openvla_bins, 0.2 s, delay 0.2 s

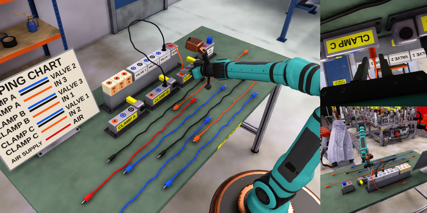R 127 -185 1419, -68 -9 73, -66 50 -55, 28. Base. Camera 908, 0 -74 -67

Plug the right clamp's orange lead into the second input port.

135 123 108 121 133 122 64 128 128 128
